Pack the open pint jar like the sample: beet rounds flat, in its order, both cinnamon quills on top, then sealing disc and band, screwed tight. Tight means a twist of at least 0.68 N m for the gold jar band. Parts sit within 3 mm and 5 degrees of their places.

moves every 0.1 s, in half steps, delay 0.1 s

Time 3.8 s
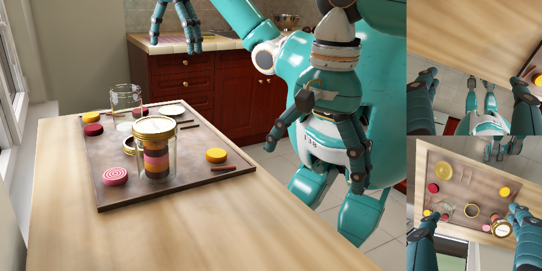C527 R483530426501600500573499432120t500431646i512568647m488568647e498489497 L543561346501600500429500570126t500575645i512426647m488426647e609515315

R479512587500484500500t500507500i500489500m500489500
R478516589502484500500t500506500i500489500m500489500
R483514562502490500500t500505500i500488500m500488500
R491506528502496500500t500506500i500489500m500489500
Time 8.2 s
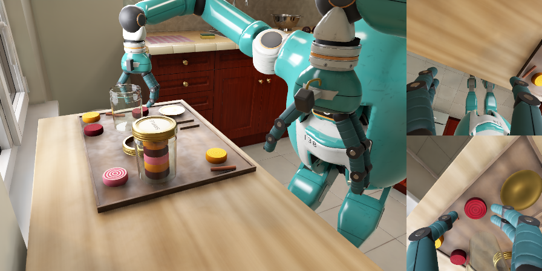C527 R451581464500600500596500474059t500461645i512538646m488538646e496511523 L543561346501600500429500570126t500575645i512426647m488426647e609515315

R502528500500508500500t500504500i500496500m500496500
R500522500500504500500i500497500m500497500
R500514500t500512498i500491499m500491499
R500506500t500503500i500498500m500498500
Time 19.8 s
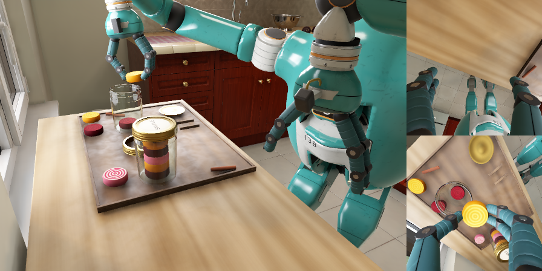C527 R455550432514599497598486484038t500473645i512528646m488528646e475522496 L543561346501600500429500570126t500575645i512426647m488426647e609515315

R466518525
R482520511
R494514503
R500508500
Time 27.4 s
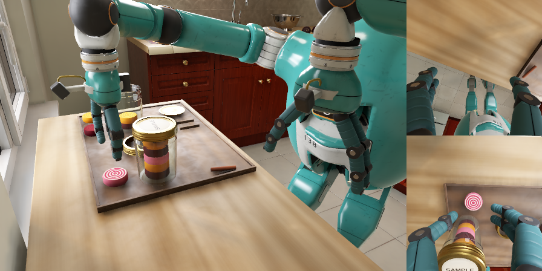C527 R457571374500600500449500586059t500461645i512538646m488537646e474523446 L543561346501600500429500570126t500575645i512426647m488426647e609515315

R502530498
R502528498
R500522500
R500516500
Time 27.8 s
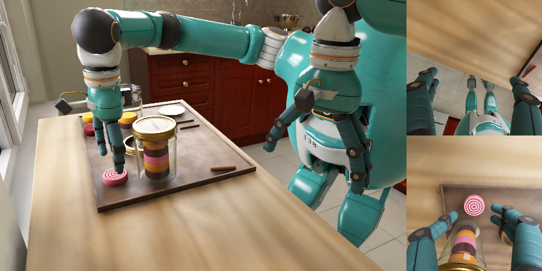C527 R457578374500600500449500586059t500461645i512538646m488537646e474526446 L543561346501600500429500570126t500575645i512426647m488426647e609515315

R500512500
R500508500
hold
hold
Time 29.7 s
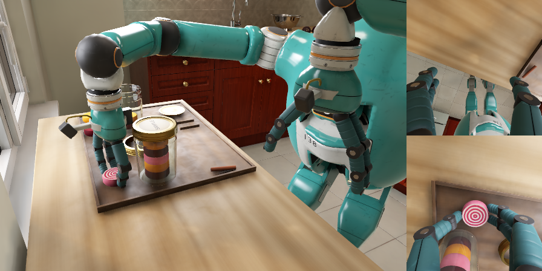C527 R457587374500600500437500578043t500470645i512530647m488530647e473530447 L543561346501600500429500570126t500575645i512426647m488426647e609515315

Rt500522492i500483495m500484495
Rt500523492i500483495m500483495
Rt500522492i500482495m500482495
Rt500520493m500483496
Rt500519494i500484496m500484496
Rt500518494i500485496m500485496
Rt500517495m500486497
R500498500t500516495i500486497
R500480500m500487497
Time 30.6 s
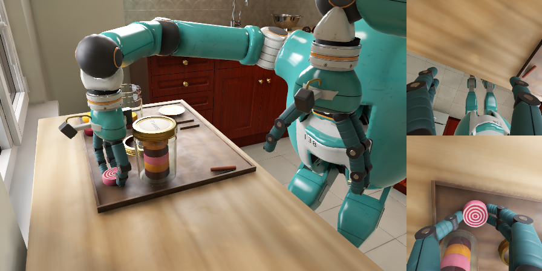C527 R457587374500600500437500578037t500473644i512528646m488528646e473530447 L543561346501600500429500570126t500575645i512426647m488426647e609515315

R500458500i500487497
R501436504502500502500
R499420508505500503500t500515496m500488497
R498406521505500503500
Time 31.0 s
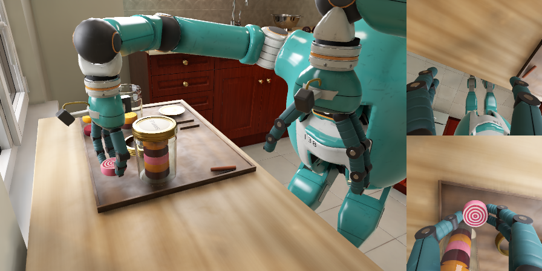C527 R457579374500600501437499578038t500473645i512528646m488528646e474527446 L543561346501600500429500570126t500575645i512426647m488426647e609515315

R497404537505500503500
R494412558505500503500i500488497
R491424575505500503500e498462553
R490442587505500503500t500514496m500489498e497468570
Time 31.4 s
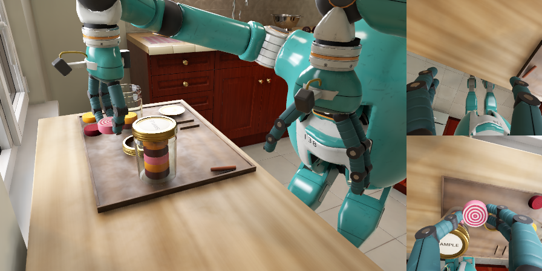C527 R456559382497600504437495578038t500473645i512528646m488528646e474518451 L543561346501600500429500570126t500575645i512426647m488426647e609515315

R489458596505500503500i500489497e501466583
R488470602505500503500e502476589
R487482606505500503500e502492589
R487492606506500501500e506500590
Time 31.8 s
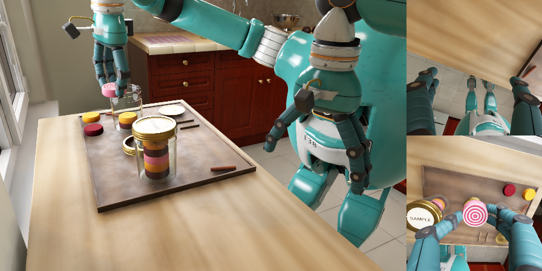C527 R453548403494600507438491578038t500473645i512528646m488528646e474511469 L543561346501600500429500570126t500575645i512426647m488426647e609515315

R489500604506500501500
R489508596505500503500
R491514585505500503500t500513496
R492520567
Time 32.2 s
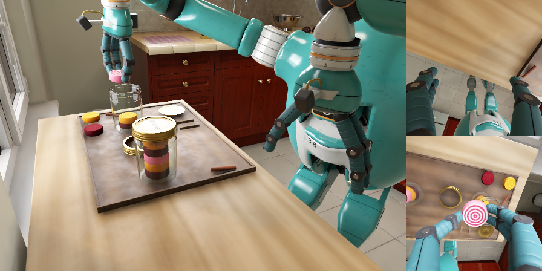C527 R450548425491599510438487577038t500473645i512528646m488528646e476512488 L543561346501600500429500570126t500575645i512426647m488426647e609515315

R494524546
R496520525
R498514509
R500508500
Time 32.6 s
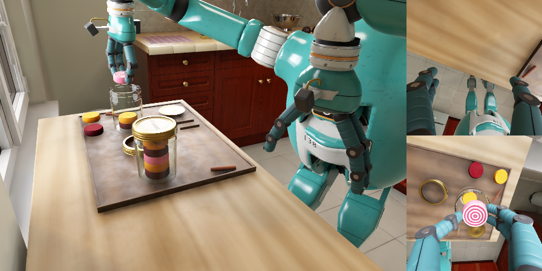C527 R449553436491599511438486577038t500473645i512528646m488528646e478514498 L543561346501600500429500570126t500575645i512426647m488426647e609515315

hold
hold
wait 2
R502508500
R504516497
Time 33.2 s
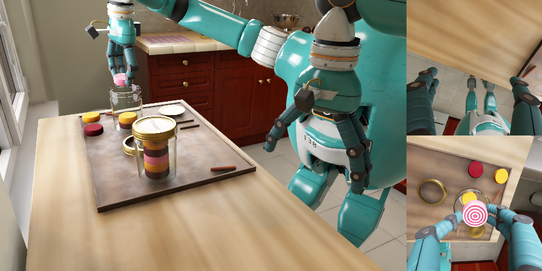C527 R449554436491599511438486577038t500473645i512528646m488528646e478515498 L543561346501600500429500570126t500575645i512426647m488426647e609515315

R502514498
hold
hold
Rt500510497i500492498m500492498
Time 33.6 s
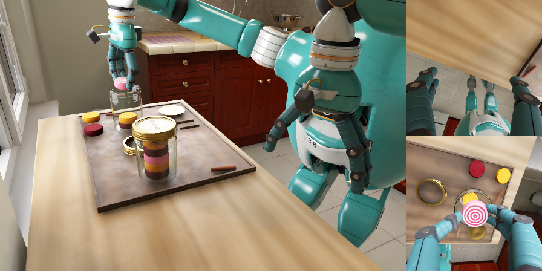C527 R449556436491599511438486577038t500472645i512528646m488528646e478515498 L543561346501600500429500570126t500575645i512426647m488426647e609515315

Rt500503499i500497499m500497499
Rt500499500i500501500m500501500
Rt500498500i500502500m500502500
Rt500497500i500503500m500503500
Rt500497500i500504500m500504500
Rt500491500i500508500m500508500
hold
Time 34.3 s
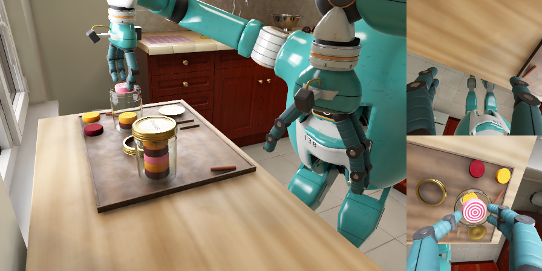C527 R449556436491599511438486577045t500469645i512531646m488531646e478515498 L543561346501600500429500570126t500575645i512426647m488426647e609515315

Ri500505500
Rm500502500
hold
hold
hold
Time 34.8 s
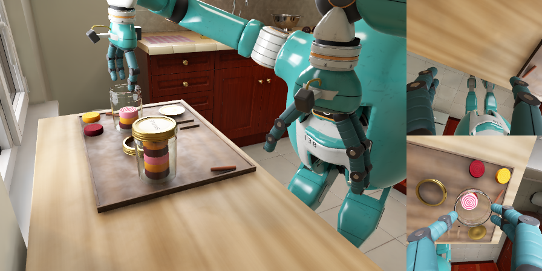C527 R449556436491599511438486577059t500461645i512538646m488538646e478515498 L543561346501600500429500570126t500575645i512426647m488426647e609515315

hold
R500496500t500492500i500509500m500509500
R500492500t500483500i500517500m500517500
R498486502t500475500i500524500m500524500
R497484505498500498500t500473500i500527500m500527500
R491482508495498497500i500519500m500519500
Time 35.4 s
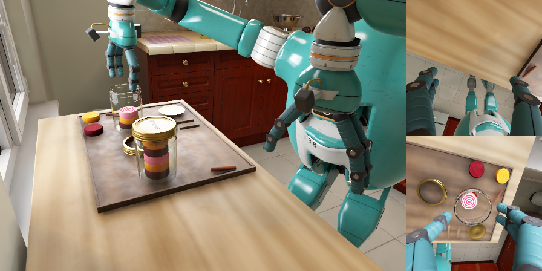C527 R449554436491599511438486577088t500446645i512552647m488552647e478515498 L543561346501600500429500570126t500575645i512426647m488426647e609515315

R488484510495498497500t500490500i500512499m500512499
R484488511
R482490511497500496500t500498500i500501500
R482492511495498497500
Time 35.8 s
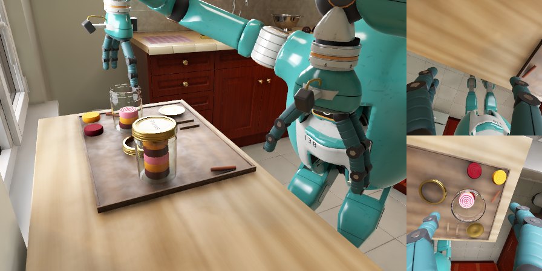C527 R447551438493599508437489577126t500428646i512572647m488571647e479515499 L543561346501600500429500570126t500575645i512426647m488426647e609515315

R482496513495498497500t500499500
R481498516
R480500514497498496500
R480502514495498497500
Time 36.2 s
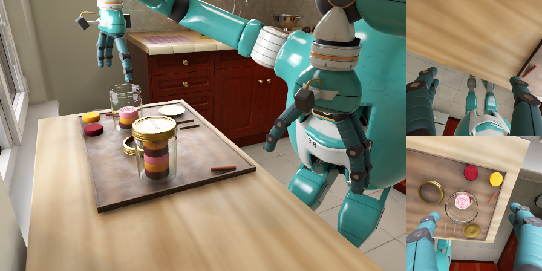C527 R442550441495600505436493576126t500426645i512572647m488572646e479515500 L543561346501600500429500570126t500575645i512426647m488426647e609515315

R480504514
R482508513498500498500
R484512511497498496500
R487514508495498497500
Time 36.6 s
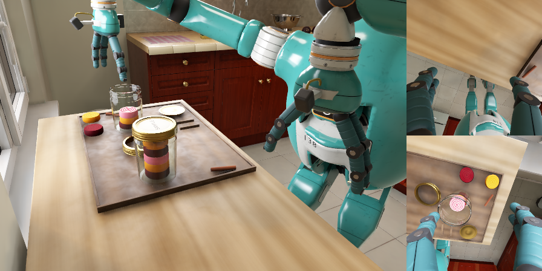C527 R438551443498600503435496576126t500426646i512572647m488572646e479515501 L543561346501600500429500570126t500575645i512426647m488426647e609515315

R491516508
R495514505498500498500
R498512500
R500508498
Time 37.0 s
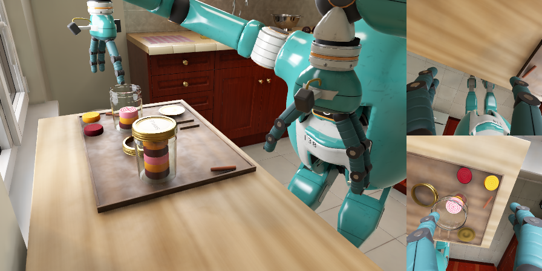C527 R436554445500600500434500575126t500426646i512572647m488572646e479516502 L543561346501600500429500570126t500575645i512426647m488426647e609515315

Rt500499500i500502500m500502500
hold
Rt500499500
hold
R500502500
hold
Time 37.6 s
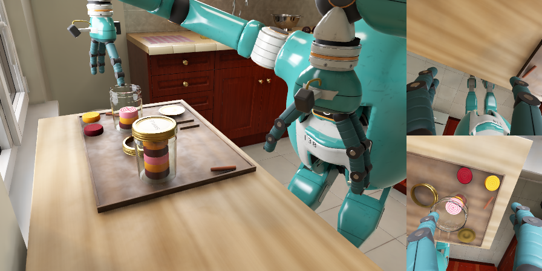C527 R436555445500600500434500575126t500425645i512574647m488574646e479516502 L543561346501600500429500570126t500575645i512426647m488426647e609515315

hold
R500510500
R500522498
R500534498
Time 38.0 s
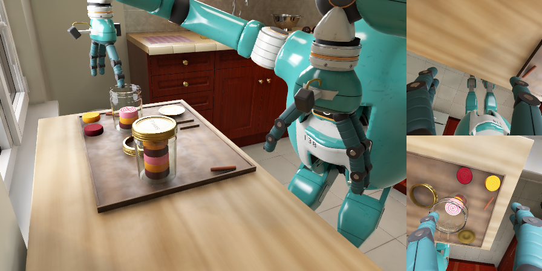C527 R436557445500600500434500575126t500425645i512574647m488574646e479517503 L543561346501600500429500570126t500575645i512426647m488426647e609515315

R499544496
R499548496
R500546498
R500538498
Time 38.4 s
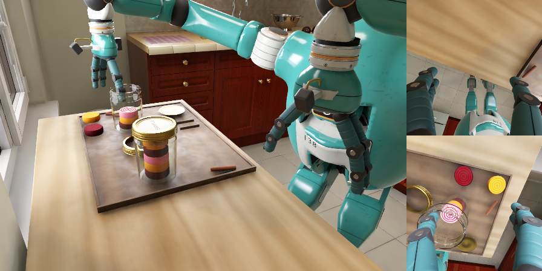C527 R436566444500600500434500575126t500425645i512574647m488574646e479518504 L543561346501600500429500570126t500575645i512426647m488426647e609515315

R500530498
R500518498
R500510498
R500508498
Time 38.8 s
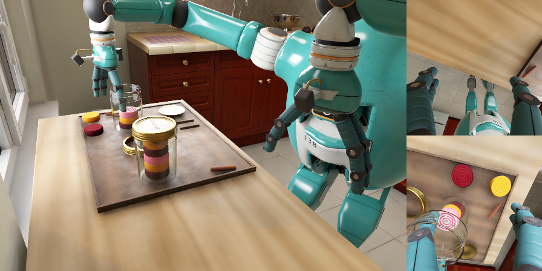C527 R436572443500600500434500575126t500425646i512574647m488574646e479519504 L543561346501600500429500570126t500575645i512426647m488426647e609515315

R500508500
R497506505t500499500
R495504507
R494502509
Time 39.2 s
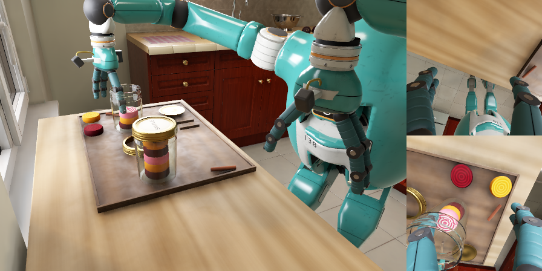C527 R436573444500600500434500575126t500424645i512574647m488574646e479520504 L543561346501600500429500570126t500575645i512426647m488426647e609515315

R494502509
Rt500502501
Rt500503501
R500496500t500504501
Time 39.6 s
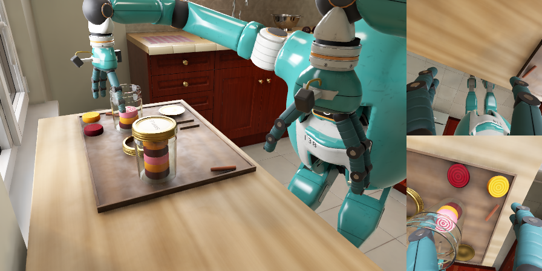C527 R435573445500600500434500575126t500422645i512574647m488574646e480520505 L543561346501600500429500570126t500575645i512426647m488426647e609515315

R500492500
R500484502t500503501
R503476504t500499500
R503464504t500499500
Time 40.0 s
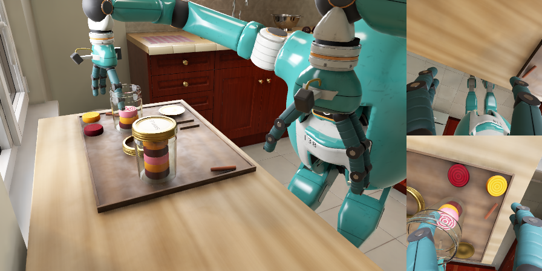C527 R435571446500600500434500575126t500426646i512574647m488574646e480519505 L543561346501600500429500570126t500575645i512426647m488426647e609515315

R500454502e501486494
R500452498
R500454498
R500462500
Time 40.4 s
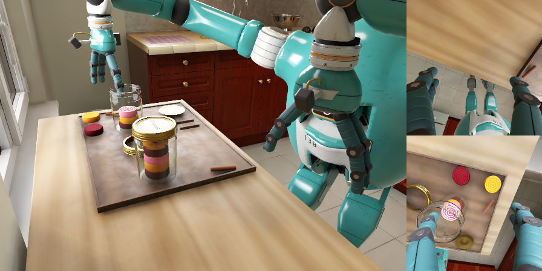C527 R435561446500600500434500575126t500425646i512574647m488574646e480517504 L543561346501600500429500570126t500575645i512426647m488426647e609515315

R500470500
R500482500
R500490500
hold
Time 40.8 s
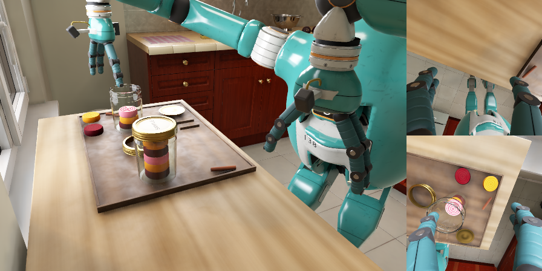C527 R435555446500600500434500575126t500425646i512574647m488574646e480516503 L543561346501600500429500570126t500575645i512426647m488426647e609515315

R500498500
hold
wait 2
R500494500500498500500
R500488498500492500500
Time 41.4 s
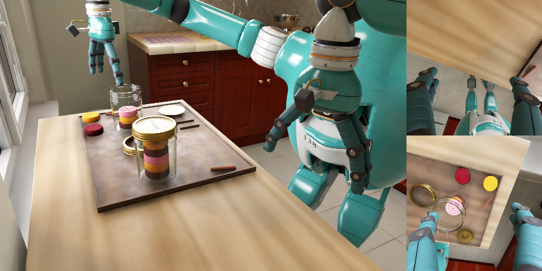C527 R435555446500600500434500575126t500425646i512574647m488574646e480516503 L543561346501600500429500570126t500575645i512426647m488426647e609515315

R503484493500470500500
R504482487500450500500
R505484481500436500500
R505488475500430500500
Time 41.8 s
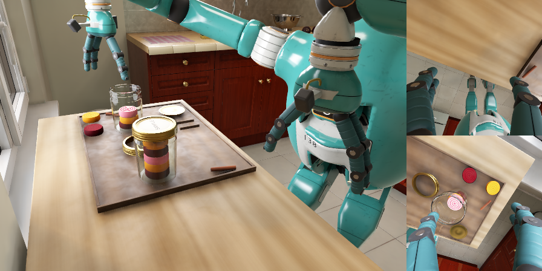C527 R435551444500600500416500554126t500425646i512574647m488574646e479516501 L543561346501600500429500570126t500575645i512426647m488426647e609515315

R507492472502428500500
R509494470502426500500
R509494470500428500500e494494481
R509496470500428500500e494492479
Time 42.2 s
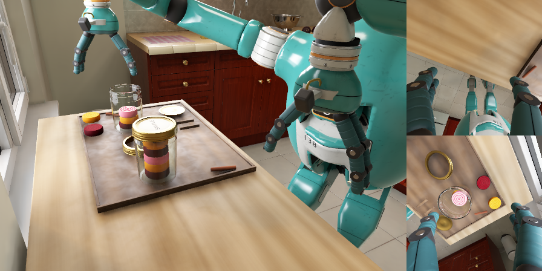C527 R437549438500600500400500502126t500425646i512574647m488574646e477515496 L543561346501600500429500570126t500575645i512426647m488426647e609515315

R509498470500426500500e494496481
R509502470500426498500e494500481
R507504470500428498500e494500481
R509504470500428500500
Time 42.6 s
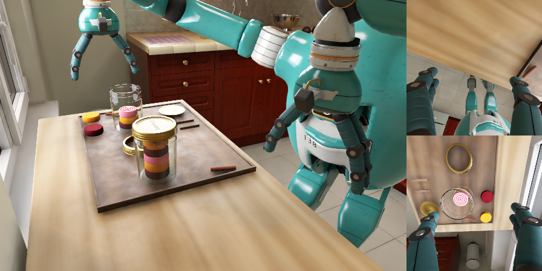C527 R439549431500600500414500449126t500425646i512574647m488574646e476514492 L543561346501600500429500570126t500575645i512426647m488426647e609515315

R509506470500426500500
R507510472500426500500
R506514479500434500500
R505518483500442500500
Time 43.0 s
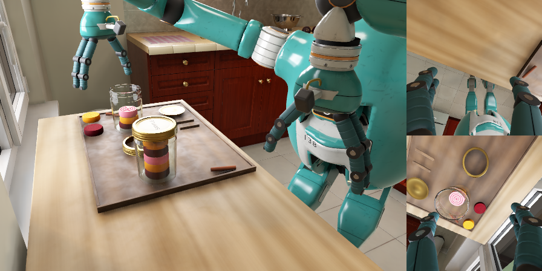C527 R441551425500600500453500411126t500425646i512574647m488574646e475515488 L543561346501600500429500570126t500575645i512426647m488426647e609515315

R502516489500458500500
R501514496500476500500
R500510498500490500500
hold
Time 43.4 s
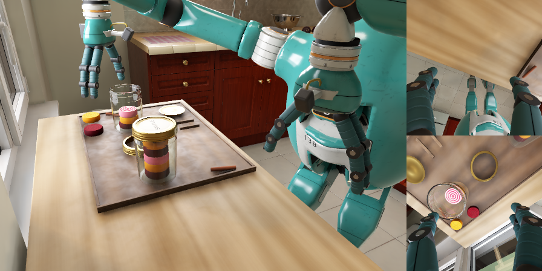C527 R442554423500600500479500402126t500425646i512574647m488574646e474517487 L543561346501600500429500570126t500575645i512426647m488426647e609515315

R500502500
hold
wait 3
R501512504
R501526506
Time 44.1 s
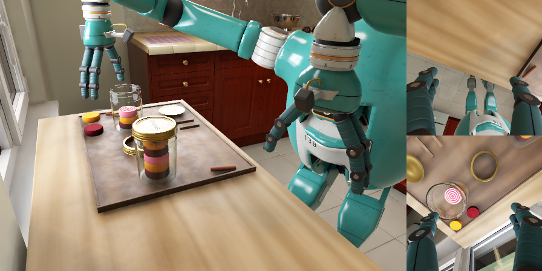C527 R442555423500600500479500402126t500425646i512574647m488574646e474517487 L543561346501600500429500570126t500575645i512426647m488426647e609515315

R499538504
R499544504
R499548504e503506514
R497548505e502504512
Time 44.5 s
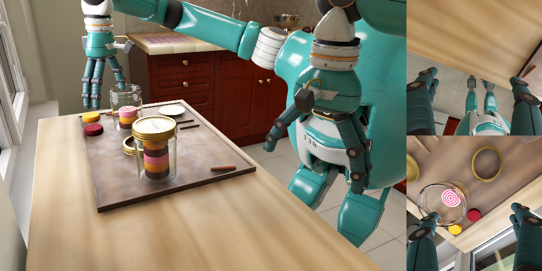C527 R442562424500600500479500402126t500425646i512574647m488574646e474519489 L543561346501600500429500570126t500575645i512426647m488426647e609515315

R498538502
R498530502
R498520502
R498512502t500499499
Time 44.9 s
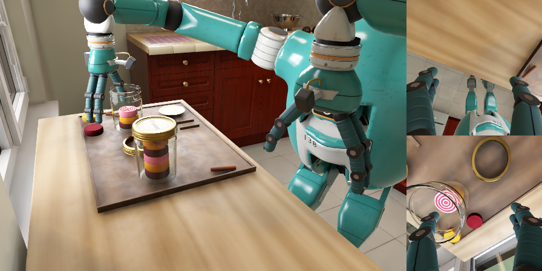C527 R441571424500600500479500402126t500426646i512574647m488574646e474520491 L543561346501600500429500570126t500575645i512426647m488426647e609515315

R500508500t500498499
R500506500
R500504500
hold
